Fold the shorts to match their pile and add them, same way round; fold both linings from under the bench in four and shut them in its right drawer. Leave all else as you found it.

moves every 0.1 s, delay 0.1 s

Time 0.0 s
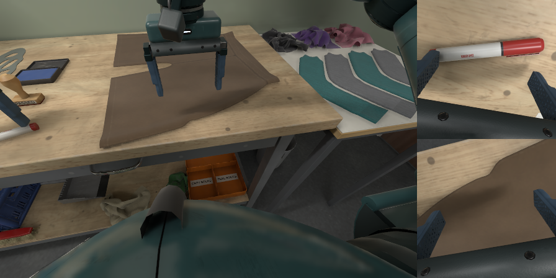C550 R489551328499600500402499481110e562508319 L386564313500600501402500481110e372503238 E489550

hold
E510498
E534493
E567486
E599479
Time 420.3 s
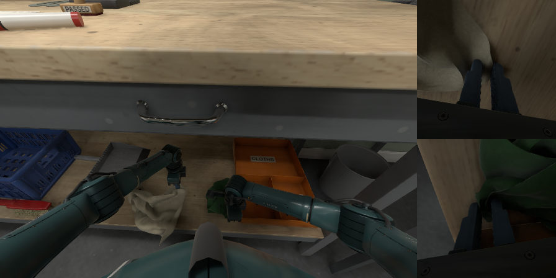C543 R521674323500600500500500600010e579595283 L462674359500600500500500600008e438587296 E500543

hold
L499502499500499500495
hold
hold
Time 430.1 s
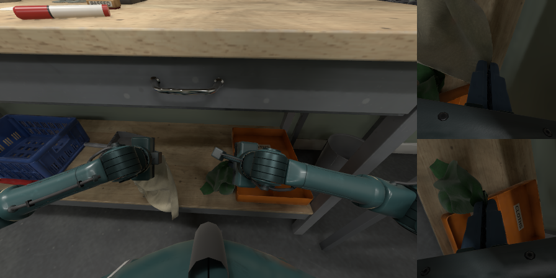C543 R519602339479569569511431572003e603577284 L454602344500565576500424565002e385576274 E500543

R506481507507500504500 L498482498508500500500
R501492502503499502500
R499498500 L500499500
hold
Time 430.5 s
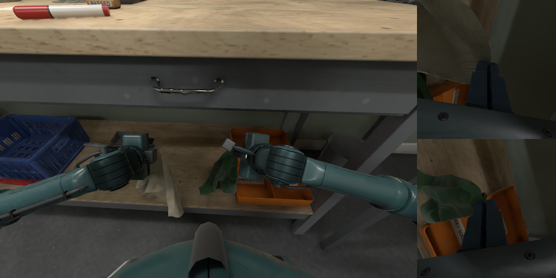C543 R521595341476562575514426566003e605575282 L453595343500557582500418557002e384576273 E500543

hold
B498499500
B490496498
L500500500 B477490495
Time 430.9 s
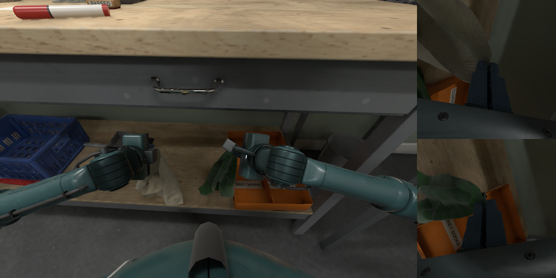C543 R520595341475562575514426566003e606575281 L453595343500558582500418558002e384576272 E500543

B463485493
B452481491
B446479490
B446478489
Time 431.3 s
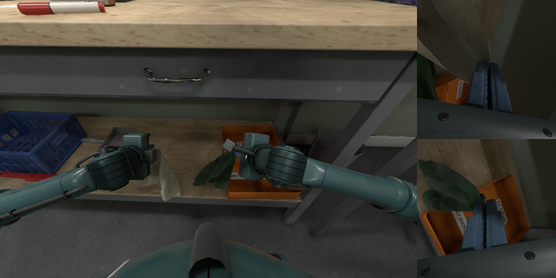C543 R520595341475562575514426566003e607575278 L453595343500558582500418558002e385576270 E500543

B449479490
B455482491
B465486493
B479492496
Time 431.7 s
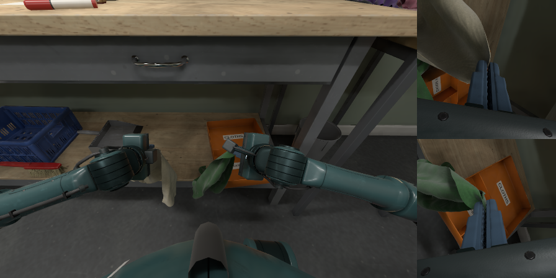C543 R520595341475561575514426565003e606575280 L453595343500557582500418557002e385576272 E500543

hold
hold
hold
hold
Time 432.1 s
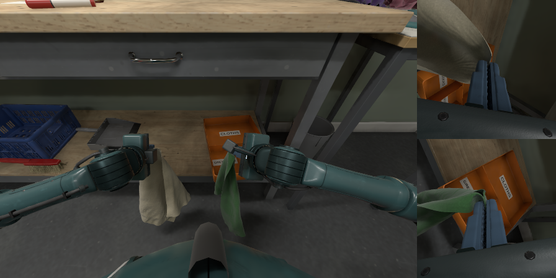C543 R520595341475561575514426566003e605575282 L453595343500558582500418558002e384576273 E500543

hold
hold
hold
hold
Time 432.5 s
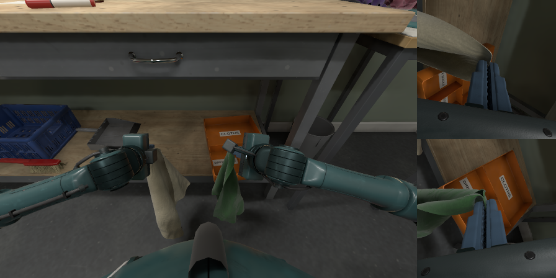C543 R520595341475561575514426565003e605575282 L453595343500558582500418558002e384576273 E500543

hold
hold
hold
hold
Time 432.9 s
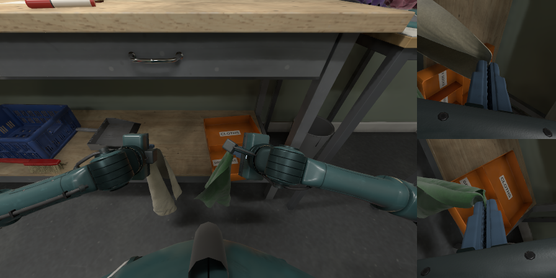C543 R520595341475561575514426565003e605575282 L453595343500558582500418558002e384576273 E500543

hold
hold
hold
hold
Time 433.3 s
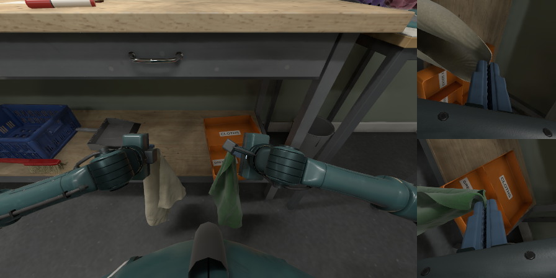C543 R520595341475561575514426565003e605575282 L453595343500558582500418558002e384576273 E500543

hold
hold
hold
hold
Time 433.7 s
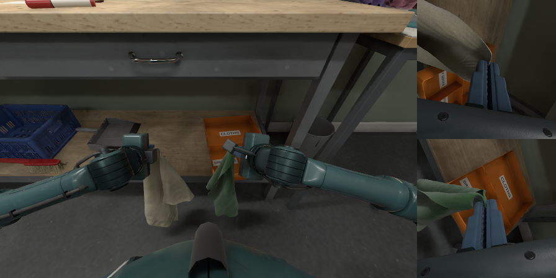C543 R520595341475561575514426565003e605575282 L453595343500558582500418558002e384576273 E500543

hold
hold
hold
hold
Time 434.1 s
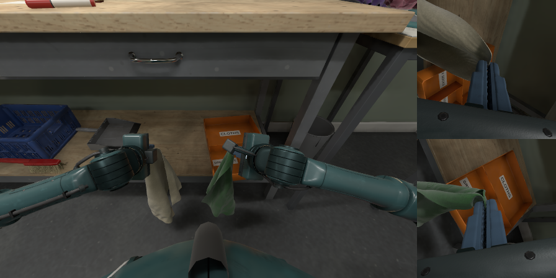C543 R520595341475561575514426565003e605575282 L453595343500558582500418558002e384576273 E500543

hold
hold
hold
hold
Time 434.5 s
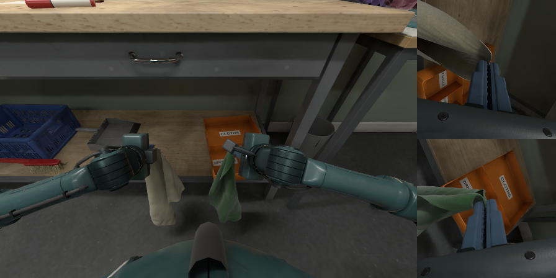C543 R520595341475561575514426565003e605575282 L453595343500558582500418558002e384576273 E500543

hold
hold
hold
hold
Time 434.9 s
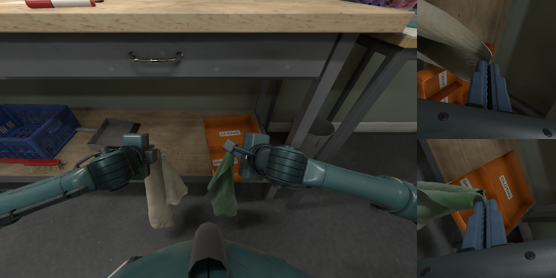C543 R520595341475561575514426565003e605575282 L453595343500558582500418558002e384576273 E500543

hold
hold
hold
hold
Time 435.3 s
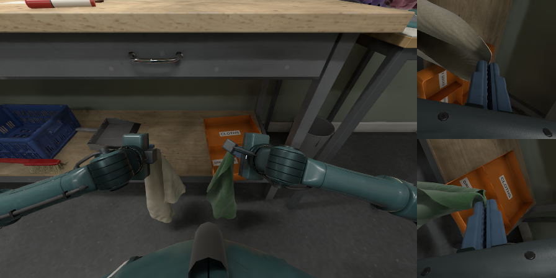C543 R520595341475561575514426565003e605575282 L453595343500558582500418558002e384576273 E500543

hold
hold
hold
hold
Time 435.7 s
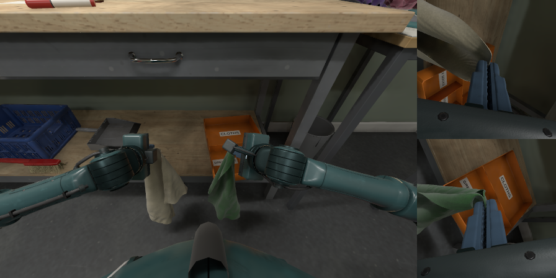C543 R520595341475561575514426565003e605575282 L453595343500558582500418558002e384576273 E500543

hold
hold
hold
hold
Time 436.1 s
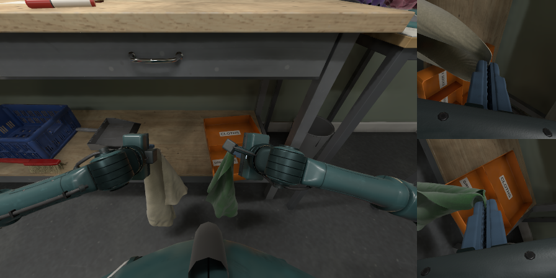C543 R520595341475561575514426565003e605575282 L453595343500558582500418558002e384576273 E500543

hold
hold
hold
R500499500 L500499500
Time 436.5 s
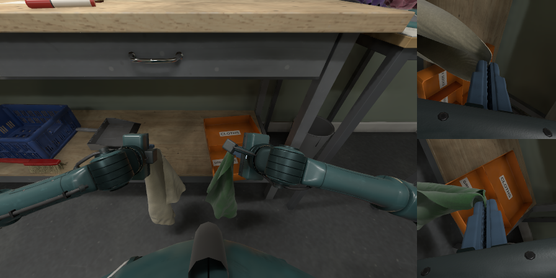C543 R520595341475561575514426565003e605575282 L453595343500558582500418558002e384576273 E500543

R500497500e500497500 L500497500e500497500
R500493500e500493500 L500493500e500493500
R500490500e500489500 L500490500e500489500
R500487500e500487500 L500487500e500487500
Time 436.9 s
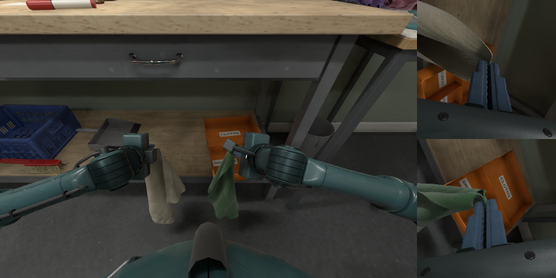C543 R520595341475561575514426565003e605575282 L453595343500558582500418558002e384575273 E500543

R500484500e500484500 L500484500e500484500
R500481500e500482500 L500481500e500482500
R500478500e500480500 L500478500e500480500
R500475500e500478501 L500475500e500478501
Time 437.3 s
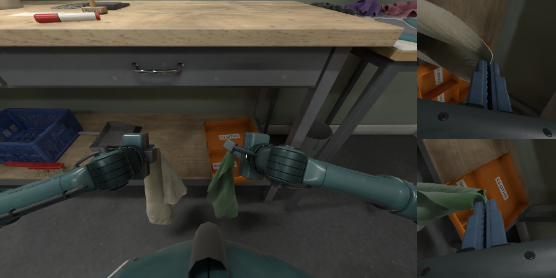C543 R520595341475561575514426565003e605574282 L453595343500558582500418558002e384574273 E500543

R500475500e500478501 L500476500e500478501
R500477500e500478501 L500478500e500479501
R500480500e500480500 L500479500e500480500
R500481500e500481500 L500480500e500480500
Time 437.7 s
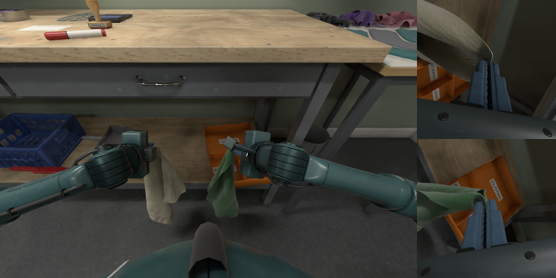C543 R520593341475561575514426565003e605573283 L453593343500558582500418558002e384574273 E500543

R500482500e500481500 L500482500e500481499
R500481500e500481500 L500482500e500481500
R500481500e500481500 L500481500e500481500
R500481500e500481500 L500481500e500481500
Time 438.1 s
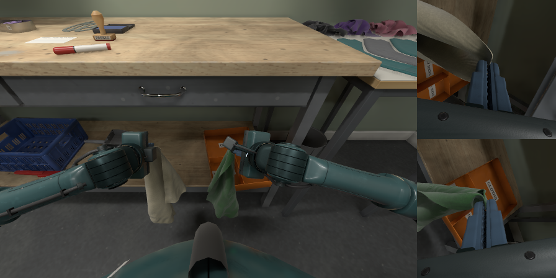C543 R520593341475561575514426565003e605573282 L453593343500558582500418558002e384574273 E500543

R500482500e500481499 L500482500e500481499
R500480500e500480500 L500480500e500480500
R500480500e500480500 L500479500e500480500
R500480500e500481500 L500480500e500480500
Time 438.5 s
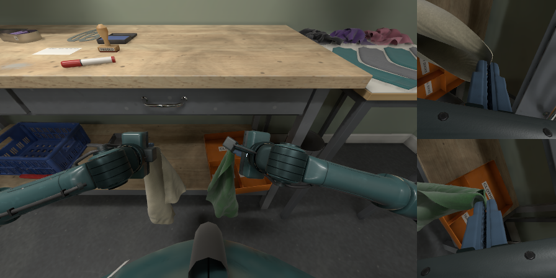C543 R520594341475561575514426565003e605575282 L453594343500557582500418557002e384575273 E500543

R500481500e500481500 L500481500e500480500
R500481500e500481500 L500481500e500481500
R500480500e500481500 L500480500e500481500
R500480500e500480500 L500480500e500480500
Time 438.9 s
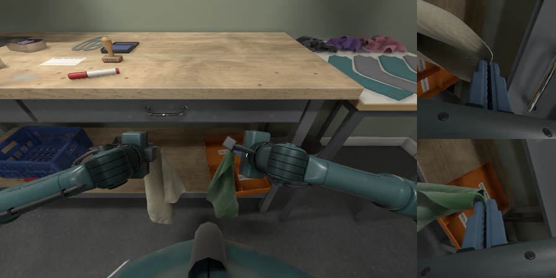C543 R520593341475561575514426565003e605574282 L453593343500558582500418558002e384574273 E500543

R500480500e500480500 L500480500e500480500
R500480500e500480500 L500480500e500481500
R500480500e500480500 L500480500e500481500
R500481500e500481500 L500481500e500481500
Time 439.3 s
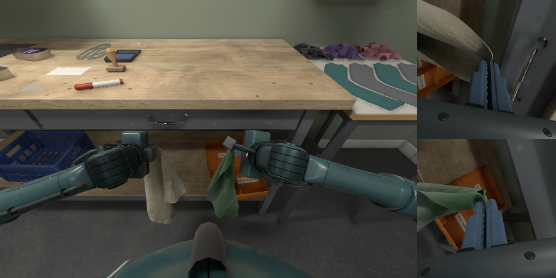C543 R520593341475561575514426565003e605573283 L453593343500558582500418558002e384574273 E500543

R500482500e500482499 L500483500e500481499
R500481500e500481500 L500481500e500480500
R500480500e500480500 L500480500e500480500
R500480500e500480500 L500480500e500480500
